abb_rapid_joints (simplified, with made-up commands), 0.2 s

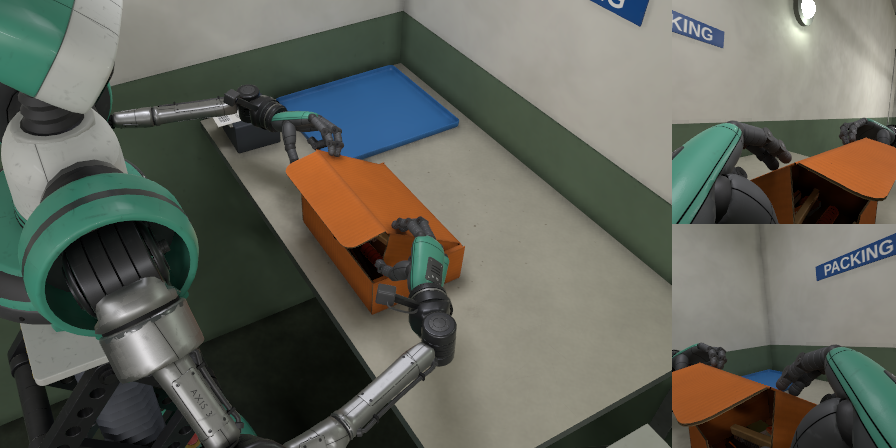R joints 11 45 -16 96 131 -51 -45, 458 -139 156, -6 88 -47, 74 36 57, 57, tips 15 13 124, 23 83 125, 6 86 126, -10 41 61, -21 40 55. L joints 13 45 -18 95 133 -52 -46, 459 138 156, -9 -87 -48, -73 38 -57, 65, tips 16 -7 125, 24 -86 126, 6 -88 125, -10 -40 66, -21 -39 60. Torso joints 330. Base. Camera -5 -806 957, 35 65 -68, 88 -48 -1
T_ROB_R: MoveAbsJ [10.5,44.6,-15.9,96.2,131.5,-51.2,-44.5], v10, fine, tool0;
T_ROB_R: g_MoveTo 56.5;
T_ROB_R: Set_thumb [15.1,12.6,124.3];
T_ROB_R: Set_index [23.3,82.8,125.3];
T_ROB_R: Set_middle [6.0,85.6,125.6];
T_ROB_R: Set_ring [-9.7,40.5,61.0];
T_ROB_R: Set_little [-21.3,40.0,55.1];
T_ROB_L: MoveAbsJ [12.7,45.4,-18.1,94.8,133.0,-52.3,-45.6], v10, fine, tool0;
T_ROB_L: g_MoveTo 65.1;
T_ROB_L: Set_thumb [16.4,-6.9,124.9];
T_ROB_L: Set_index [24.1,-86.2,125.7];
T_ROB_L: Set_middle [6.5,-87.8,125.3];
T_ROB_L: Set_ring [-9.9,-40.4,66.3];
T_ROB_L: Set_little [-21.4,-39.3,59.8];
Set_torso [330.1];
Set_base [0.0,0.0,0.0];

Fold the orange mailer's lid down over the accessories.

T_ROB_R: MoveAbsJ [12.5,50.2,-19.1,99.2,129.8,-48.3,-31.2], v150, fine, tool0;
T_ROB_R: g_MoveTo 65.6;
T_ROB_R: Set_thumb [15.0,6.1,124.3];
T_ROB_R: Set_index [23.4,86.2,125.3];
T_ROB_R: Set_middle [6.1,87.6,125.6];
T_ROB_R: Set_ring [-9.8,40.1,63.2];
T_ROB_R: Set_little [-21.2,38.5,58.5];
T_ROB_L: MoveAbsJ [14.9,50.9,-21.5,97.8,131.6,-49.4,-32.5], v150, fine, tool0;
T_ROB_L: g_MoveTo 65.3;
T_ROB_L: Set_thumb [15.4,-6.7,124.3];
T_ROB_L: Set_index [24.1,-86.5,125.6];
T_ROB_L: Set_middle [6.4,-87.0,124.8];
T_ROB_L: Set_ring [-9.9,-40.4,66.4];
T_ROB_L: Set_little [-21.5,-39.4,60.0];
Set_base [0.1,0.0,0.0];
